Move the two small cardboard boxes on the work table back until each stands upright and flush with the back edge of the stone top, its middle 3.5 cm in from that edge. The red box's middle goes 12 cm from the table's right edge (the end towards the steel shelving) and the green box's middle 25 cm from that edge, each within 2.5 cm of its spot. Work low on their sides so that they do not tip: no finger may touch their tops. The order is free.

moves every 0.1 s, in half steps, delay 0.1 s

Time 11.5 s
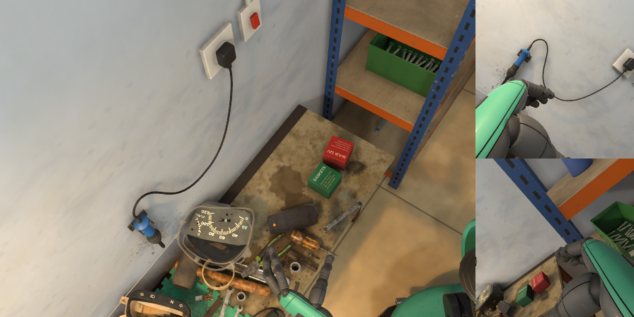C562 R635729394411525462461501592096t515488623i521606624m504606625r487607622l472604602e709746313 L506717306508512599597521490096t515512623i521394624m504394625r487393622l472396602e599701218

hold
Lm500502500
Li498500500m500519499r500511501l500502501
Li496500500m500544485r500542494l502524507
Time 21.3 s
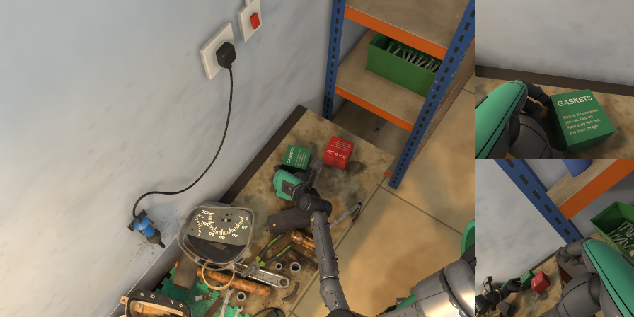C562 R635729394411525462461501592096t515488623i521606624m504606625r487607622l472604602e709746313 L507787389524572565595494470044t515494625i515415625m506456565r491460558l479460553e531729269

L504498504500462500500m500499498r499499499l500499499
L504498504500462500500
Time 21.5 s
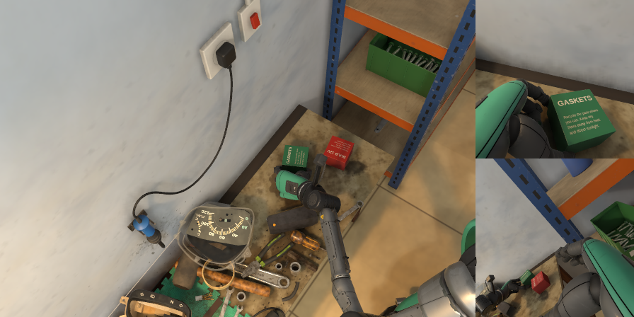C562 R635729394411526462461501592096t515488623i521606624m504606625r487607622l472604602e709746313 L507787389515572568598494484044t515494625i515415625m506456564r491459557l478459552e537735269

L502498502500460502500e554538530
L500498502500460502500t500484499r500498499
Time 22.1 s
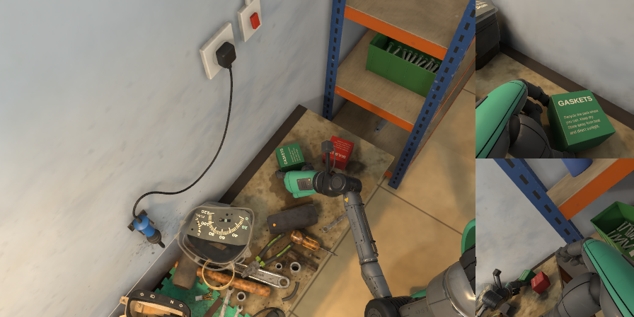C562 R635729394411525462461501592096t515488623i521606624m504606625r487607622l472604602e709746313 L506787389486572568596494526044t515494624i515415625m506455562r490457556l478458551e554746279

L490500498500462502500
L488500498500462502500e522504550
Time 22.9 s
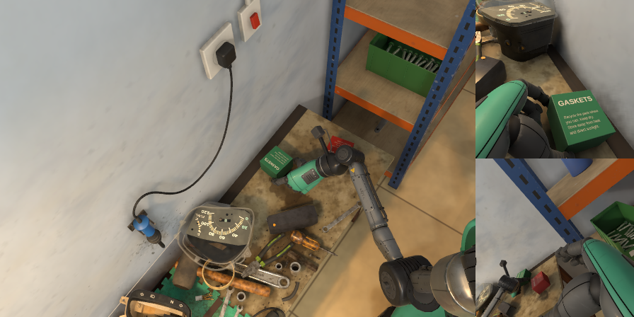C562 R635729394411525462461501592096t515488623i521606624m504606625r487607622l472604602e709746313 L499787387453572551569495572044t515494624i515415625m506455562r490457556l478458551e563747300

L474500486500492500500t501488500i501512500
L482500488t500496500i500504500
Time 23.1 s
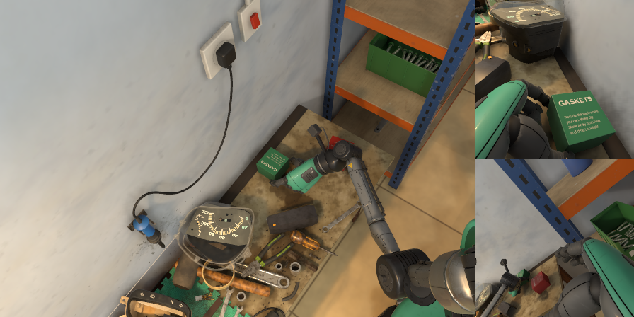C562 R635729394411525462461501592096t515488623i521606624m504606625r487607622l472604602e709746313 L497787386449572547563495577044t515494624i515415625m506455562r490457556l478458551e562746302

Lt500501500i500499500
Li500499500
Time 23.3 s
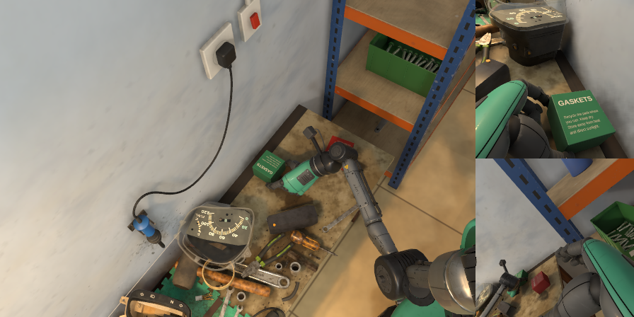C562 R635729394411525462461501592096t515488623i521606624m504606625r487607622l472604602e709746313 L494787385448572546562495578044t515494624i515415626m506455562r490457556l478458551e561746302

Lt500502500i500499500
Lt500502500i500498500
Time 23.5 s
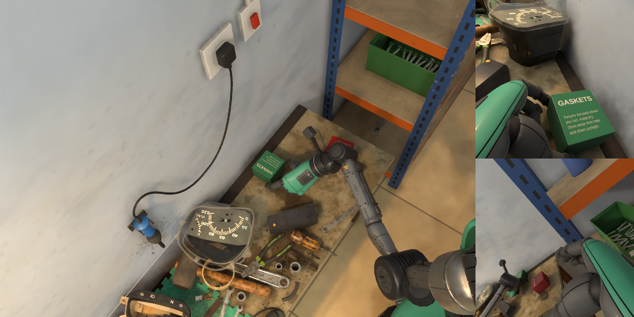C562 R635729394411525462461501592096t515488623i521606624m504606625r487607622l472604602e709746313 L494787385448572546562495578047t515496624i515413625m506455562r490457556l478458551e561746302

Lt500506500i500493500m500501502r500501501l500501501
Lt500506500i500492500m500501506r500501502
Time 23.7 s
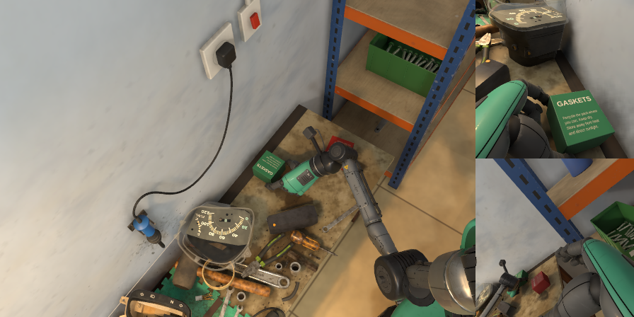C562 R635729394411525462461501592096t515488623i521606624m504606625r487607622l472604602e709746313 L494787385448572546562495578049t515497624i515412625m506455562r490457556l478458551e561746302

Lt500503500i500495500m500502507r500502506l501502505
Lm500501507r500501504l501501504
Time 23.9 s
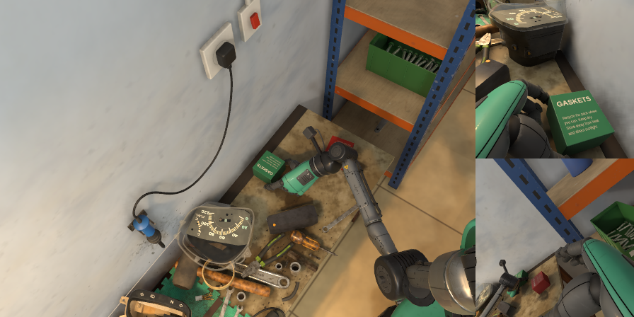C562 R635729394411525462461501592096t515488623i521606624m504606625r487607622l472604602e709746313 L494787385448572547563495578056t515502624i515406625m506456566r490458557l478459552e561746302

Lm500500506r500503504l501502504
Lr500501505l500500504
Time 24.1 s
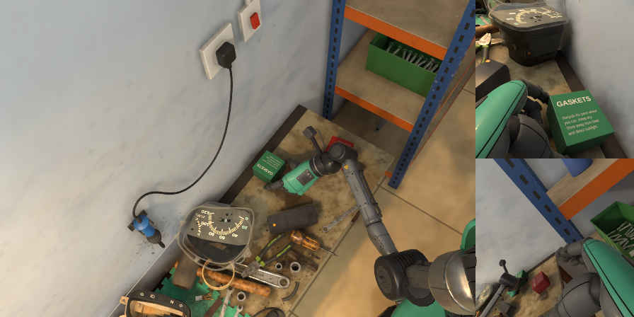C562 R635729394411525462461501592096t515488623i521606624m504606625r487607622l472604602e709746313 L494787385448572547563495578055t515501624i515405625m506457570r490459561l479460555e561746302

Lm500499503l500500504
hold
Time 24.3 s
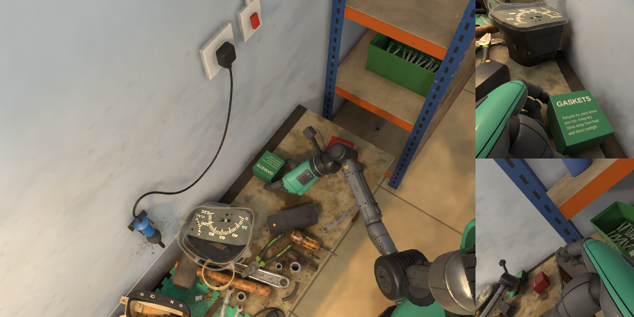C562 R635729394411525462461501592096t515488623i521606624m504606625r487607622l472604602e709746313 L494787385448572547563495578055t515501624i515405625m506457573r490460564l479461558e561746302

hold
L510484490t500503500i500497500r500500501
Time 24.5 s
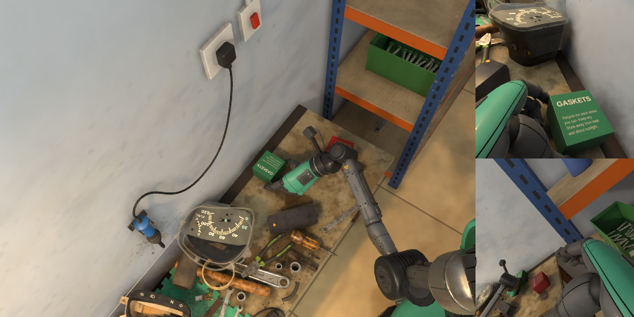C562 R635729394411525462461501592096t515488623i521606624m504606625r487607622l472604602e709746313 L494787385448572547563495578055t515501624i515405625m506456574r490460565l478461559e561746302

L526466482
L550450482500498500500t500506500i500494500e510508476
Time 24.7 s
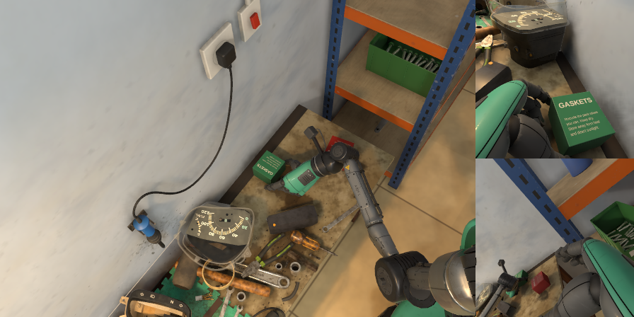C562 R635729394411525462461501592096t515488623i521606624m504606625r487607622l472604602e709746313 L496785384448572547563495578058t515503624i514404625m506456574r490460566l479461560e561746301

L572442492498496500500e506504488
L586450514498494500500e514500516
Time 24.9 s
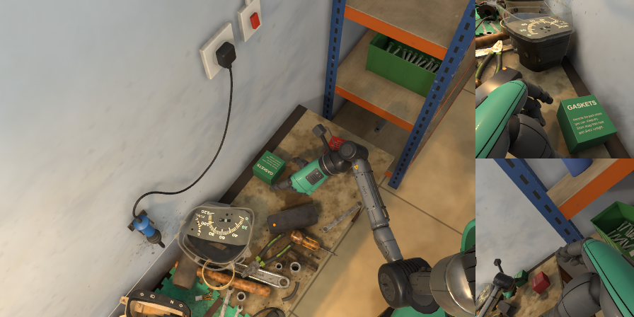C562 R635729394411525462461501592096t515488623i521606624m504606625r487607622l472604602e709746313 L502780382448572546562495578063t514506624i514400625m506456574r490460566l479461560e562747298

L594462536498492500500e530498542
L598470546498492502500e542494556
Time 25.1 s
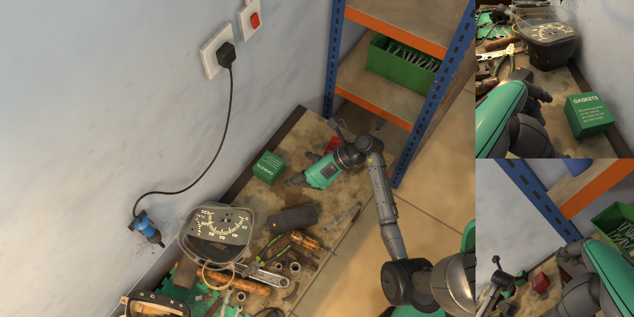C562 R635729394411525462461501592096t515488623i521606624m504606625r487607622l472604602e709746313 L511775384447572544560495580065t515508624i514399625m506456574r490460566l479461560e564747298

L600474546498492502500e548492558
L602480540500492502500e550488552
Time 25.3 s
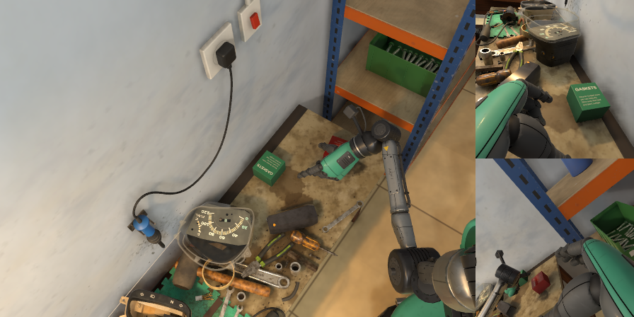C562 R635729394411525462461501592096t515488623i521606624m504606625r487607622l472604602e709746313 L522772389445572542558496581065t515508624i514399625m506456574r490460566l479461560e568747304

L604490532500492500500e552488546
L606502518498488500500e546486540
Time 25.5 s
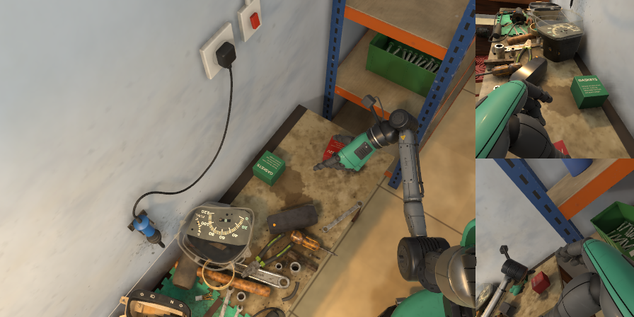C562 R635729394411526462461501592096t515488623i521606624m504606625r487607622l472604602e709746313 L533770392444572540555497583065t515508624i514399625m506456574r490460566l479461560e573746310

L604516504496484502500e554486534
L586538494496484502500
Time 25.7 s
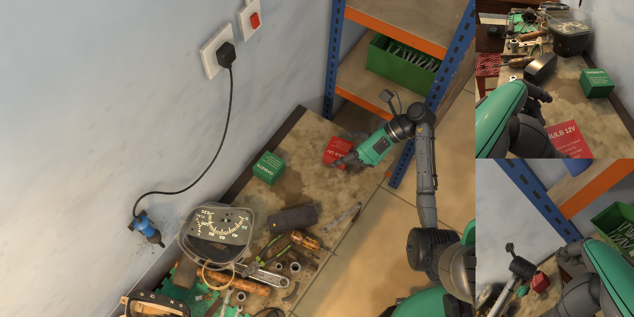C562 R635729394411525462461501592096t515488623i521606624m504606625r487607622l472604602e709746313 L544771394441572537551498586065t515508624i515399625m506456574r490460566l479461560e578744314

L564556490496486502500
L528558496498490500500e514492516
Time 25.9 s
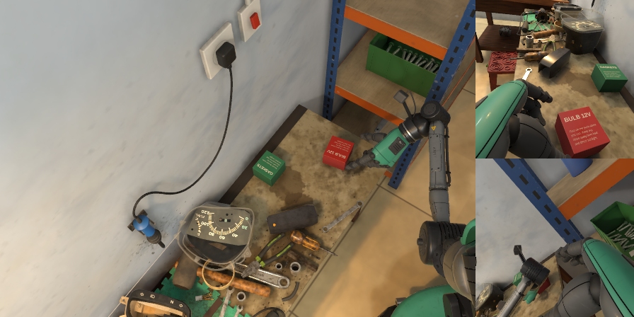C562 R635729394411525462461501592096t515488623i521606624m504606625r487607622l472604602e709746313 L552776393439572532546500589065t515508624i515399625m506456574r490460566l479461560e584743317

L498546506e488494516
L488526506e484498508
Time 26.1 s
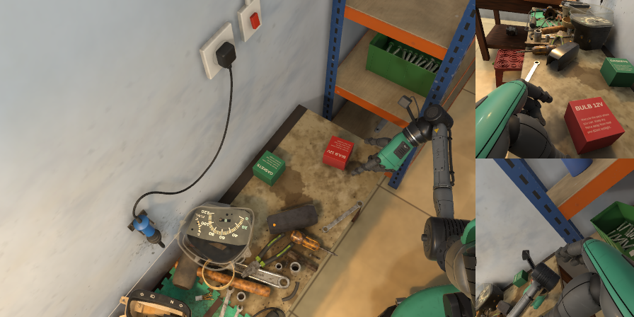C562 R635729394411525462461501592096t515488623i521606624m504606625r487607622l472604602e709746313 L554782393437572530543500590065t515508624i515399625m506456574r490460566l479461560e587742319

Le492500500
L498500500
